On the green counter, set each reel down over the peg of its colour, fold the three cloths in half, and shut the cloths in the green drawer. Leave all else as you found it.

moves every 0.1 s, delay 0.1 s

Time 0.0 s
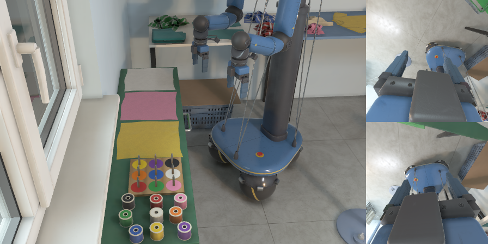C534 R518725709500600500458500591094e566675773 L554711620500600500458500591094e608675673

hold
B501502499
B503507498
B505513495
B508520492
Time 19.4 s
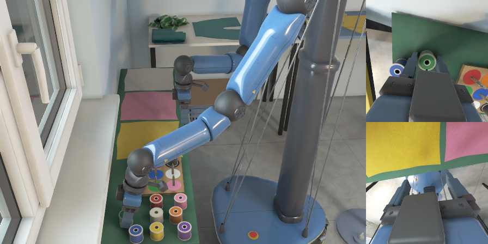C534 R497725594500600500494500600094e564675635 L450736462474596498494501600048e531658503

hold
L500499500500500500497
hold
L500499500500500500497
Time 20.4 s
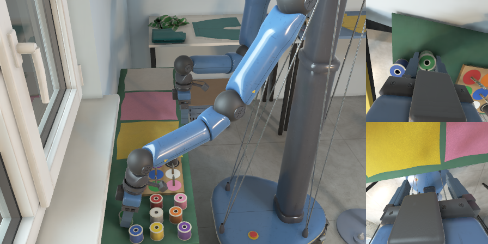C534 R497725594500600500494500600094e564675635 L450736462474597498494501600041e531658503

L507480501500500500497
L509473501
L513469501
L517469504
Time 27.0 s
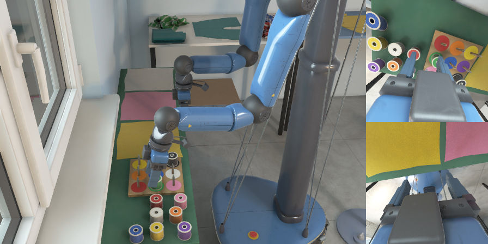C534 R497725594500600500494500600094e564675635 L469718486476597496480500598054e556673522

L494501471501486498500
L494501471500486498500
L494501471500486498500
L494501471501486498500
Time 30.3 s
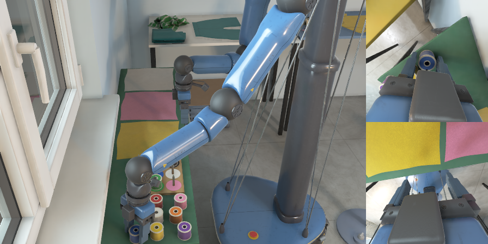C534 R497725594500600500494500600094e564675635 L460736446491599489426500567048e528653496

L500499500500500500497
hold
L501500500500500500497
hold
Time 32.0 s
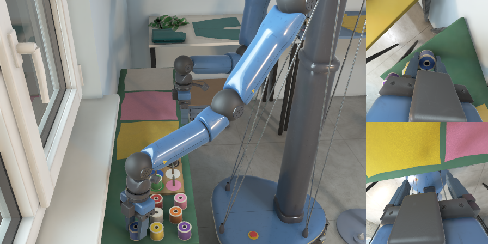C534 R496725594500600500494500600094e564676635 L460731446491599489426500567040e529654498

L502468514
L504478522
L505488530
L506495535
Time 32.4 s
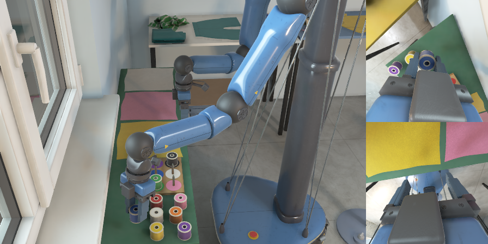C534 R497725594500600500494500600094e564675635 L461718452490599489426500567040e534659503

L506499538
L506500538
L506500538
L506500538
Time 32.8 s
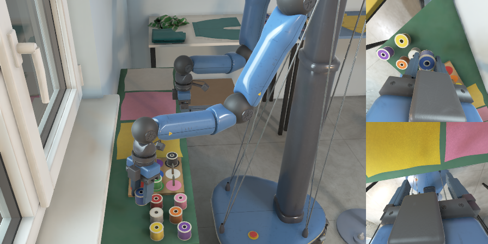C534 R497725594500600500494500600094e564675635 L464717470491599489425501567040e542667514

L507500538
L506500537
L506500537
L506500538
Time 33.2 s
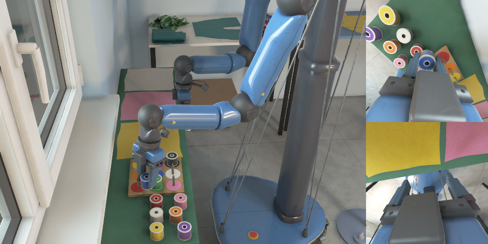C534 R497725594500600500494500600094e564675635 L467717485491599489426501567040e546670520

L507500538
L507501537
L506502536
L505504530
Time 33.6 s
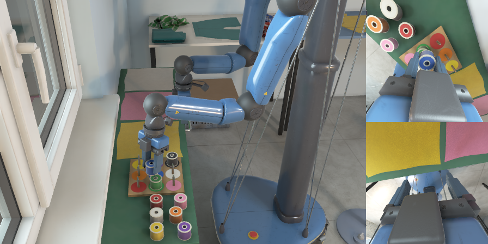C534 R497725594500600500494500600094e564675635 L470717502491599489425501567040e552672526

L504504523
L503504516
L501503510
hold
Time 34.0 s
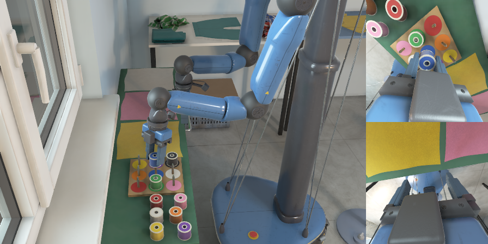C534 R497725594500600500494500600094e564675635 L472719513491599489425501567040e555673529

L500500501
hold
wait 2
L500501500
L500503500
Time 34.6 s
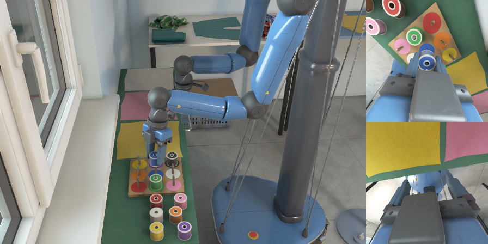C534 R497725594500600500494500600094e564675635 L471719514491599489426500567040e555673529

L500505500
L500505500
L500505500
L500505500
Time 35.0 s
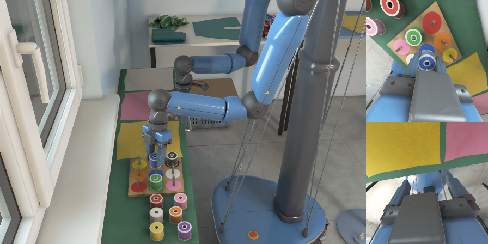C534 R497725594500600500494500600094e564675635 L471721514491599489426501567040e556673529

L500505500
L500505500
L500506500
L500505500
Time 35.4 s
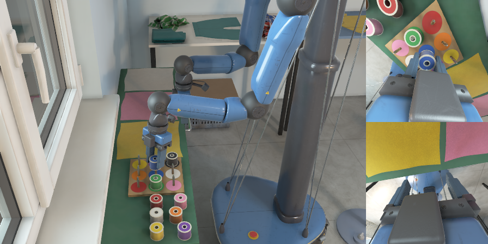C534 R497725594500600500494500600094e564675635 L471724514491599489426501567040e556673529

L500505501
L501505501
L501505500
L500505500
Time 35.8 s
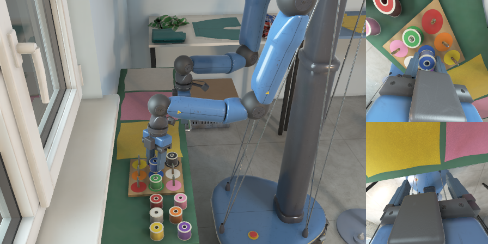C534 R497725594500600500494500600094e564675635 L471727514491599489426501567040e556673529

L500505500
L500505500
L500506500
L500506500
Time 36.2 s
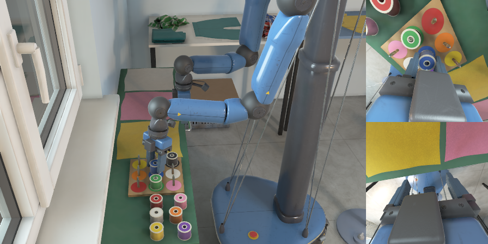C534 R497725594500600500494500600094e564675635 L471729514491599489426501567040e556673529

L500505500
L500505500
L501505500
L500505500
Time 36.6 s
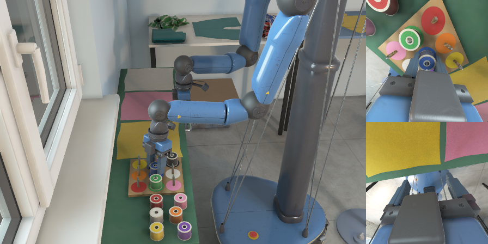C534 R497725594500600500494500600094e564675635 L471731514491599489426501567040e556673529

L500504500
L500502500
hold
hold
L500500500
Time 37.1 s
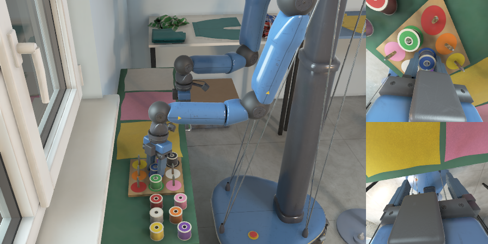C534 R497725594500600500494500600094e564675635 L471733514491599489426500567040e556673529

hold
hold
hold
L500500500500500500514
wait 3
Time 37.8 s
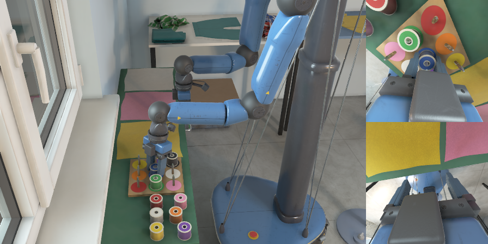C534 R497725594500600500494500600094e564675635 L471733514491599489426501567040e556673529

hold
hold
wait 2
L501495500
L501489500
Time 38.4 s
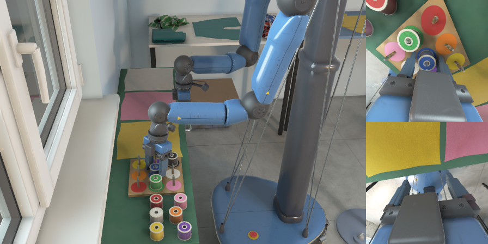C534 R497725594500600500494500600094e564675635 L471733514491599489426501567054e556673529

L500480498
L501473495
L501472488
L501477479
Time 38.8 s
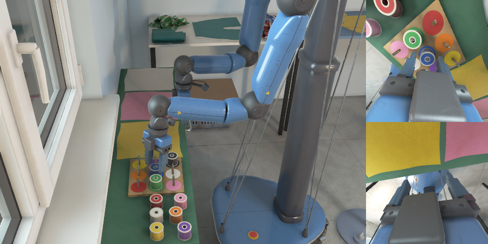C534 R497725594500600500494500600094e564675635 L471725513491599489426500567054e556673529

L502488469
L502498462
L503503459
L503503459
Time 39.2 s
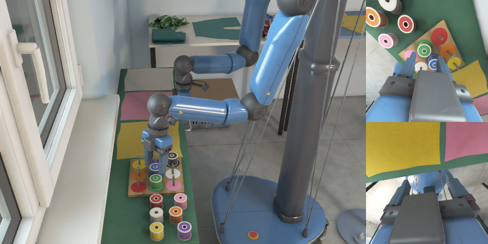C534 R497725594500600500494500600094e564675635 L472719498491599489426500567054e554672525

L503503460
L502505463
L502513475
L501519487
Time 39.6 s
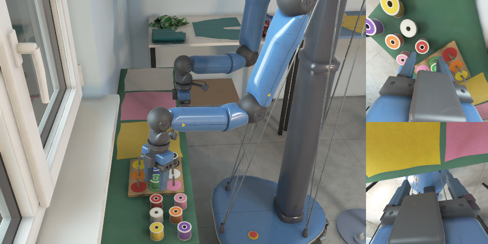C534 R497725594500600500494500600094e564675635 L473721483491599489426500567054e552671521

L501521494
L500519496
L500516498
L500513500
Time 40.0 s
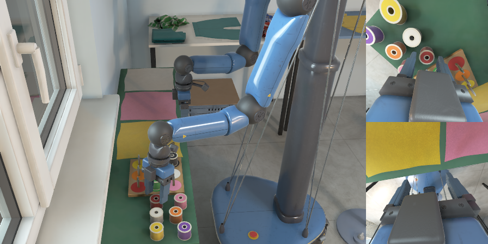C534 R497725594500600500494500600094e564675635 L474729478491599489426500567054e551671519

L501511500
L501509500
L500506500
L500503501
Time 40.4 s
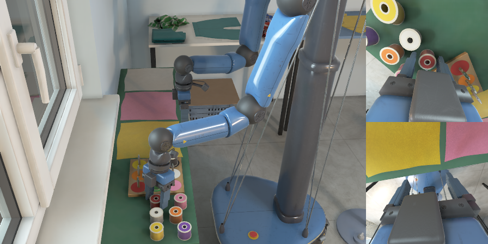C534 R497725594500600500494500600094e564675635 L474735478491599489426501567054e551671519

hold
L500500500
hold
hold
L500500500500500500497
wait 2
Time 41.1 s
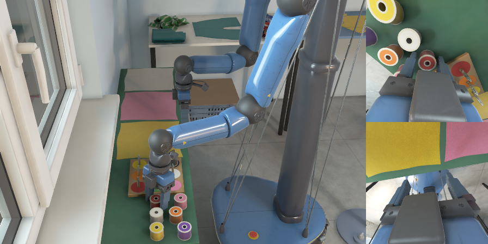C534 R497725594500600500494500600094e564675635 L474736478491599489426500567054e551671519

hold
L500499500500500500497
hold
L500500500500500500497
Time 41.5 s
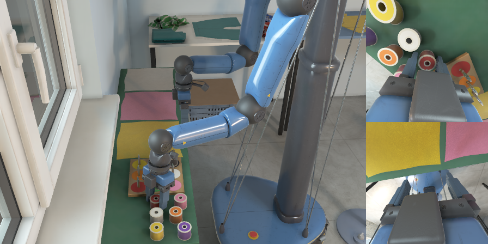C534 R497725594500600500494500600094e564675635 L474736478491599489426501567048e551671519

hold
L500500500500500500497
hold
L500499500500500500497
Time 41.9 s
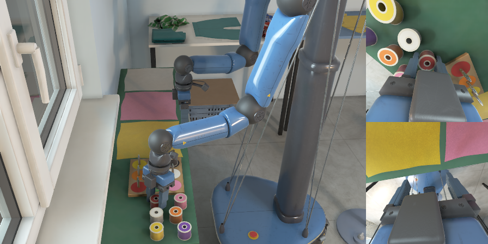C534 R497725594500600500494500600094e564675635 L474736478491599489426501567042e551671519

hold
L501500500500500500497
hold
hold
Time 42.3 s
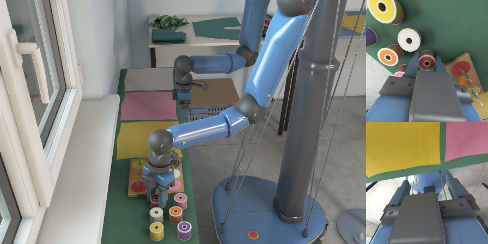C534 R497725594500600500494500600094e564675635 L474736478491599489426501567040e551671519

hold
L500494500
L500487500
L500478501
L499472502
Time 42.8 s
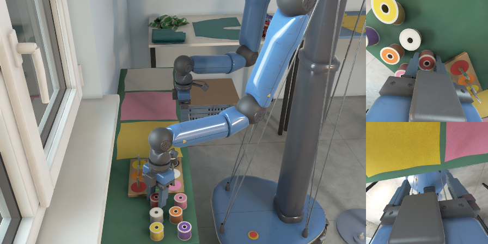C534 R497725594500600500494500600094e564675635 L474733478491599489426501567040e551671519

L497467504
L493467508
L486478516
L480490524
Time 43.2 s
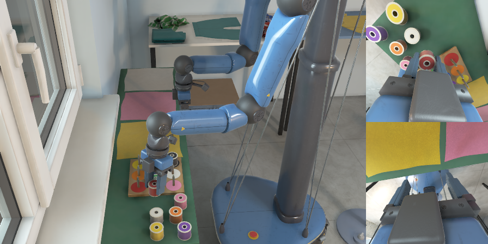C534 R497725594500600500494500600094e564675635 L471718481491599489425500567040e549670520

L476497529
L476500529
L480501525
L485503519
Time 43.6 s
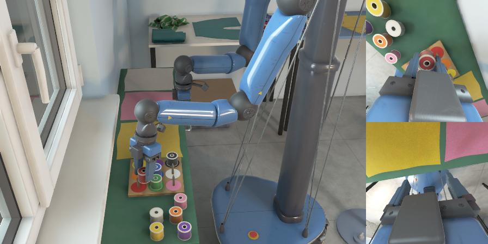C534 R496725594500600500494500600094e564675635 L462717492491599489426501567040e543669521

L490504512
L495505507
L498503503
hold
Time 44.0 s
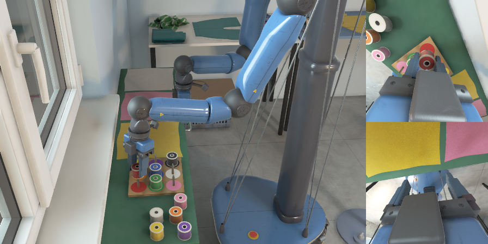C534 R497725594500600500494500600094e564675635 L457719498491599489425501567040e540667523

hold
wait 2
L500501500
L500503500
L500505500
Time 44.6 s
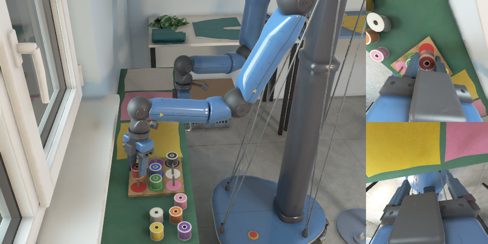C534 R497725594500600500494500600094e564675635 L457720498491599489426501567040e540667523

L500505500
L500505500
L500505500
L500505500
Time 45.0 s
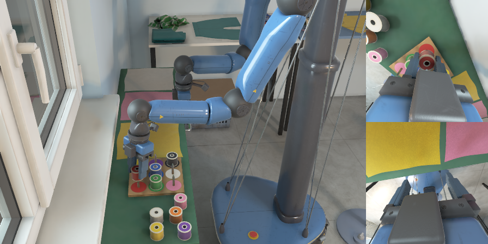C534 R497725594500600500494500600094e564675635 L457722498491599489426501567040e540667523

L500505500
L500505500
L500505500
L500505500
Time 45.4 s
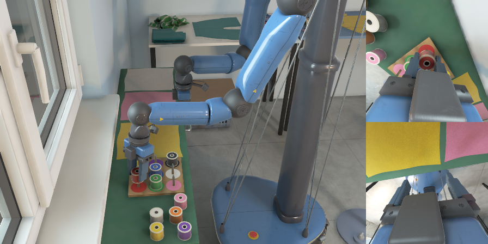C534 R497725594500600500494500600094e564675635 L457724498491599489426501567040e540667523

L500505500
L500505500
L500505500
L501505500
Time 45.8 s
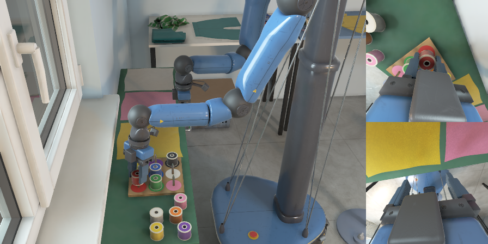C534 R497725594500600500494500600094e564675635 L457727498491599489426501567040e540667523

L500505500
L500505500
L500505500
L501506500
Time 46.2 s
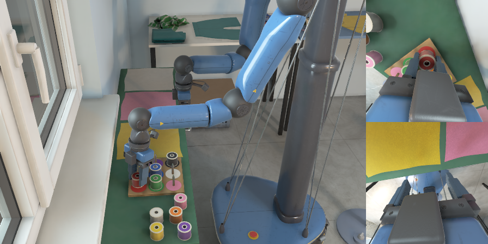C534 R497725594500600500494500600094e564675635 L457729498491599489426501567040e540667523

L500505500
L500505500
L500505500
L500505501
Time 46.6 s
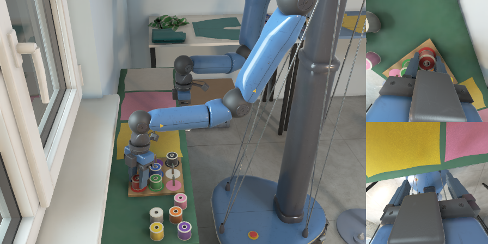C534 R497725594500600500494500600094e564675635 L457732498491599489426501567040e540667523

L500502500
hold
hold
L500501500500500500514
hold
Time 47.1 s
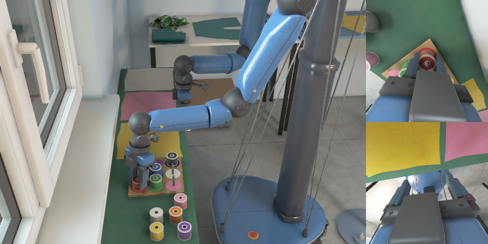C534 R497725594500600500494500600094e564675635 L457733498491599489426501567040e540667523

hold
hold
hold
hold
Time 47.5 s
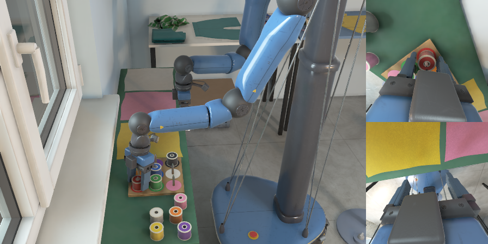C534 R497725594500600500494500600094e564676635 L457733498491599489426501567054e540667523

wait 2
L500494500
L501488500
L501480498
L502474495
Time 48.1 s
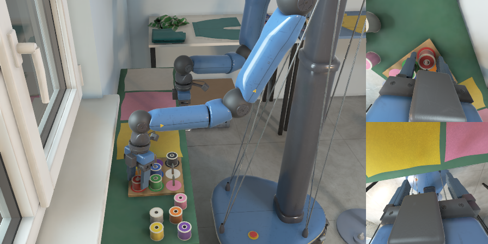C534 R496725594500600500494500600094e564675635 L457729498491599489426500567054e541668523

L505472487
L508476479
L511487471
L513497465
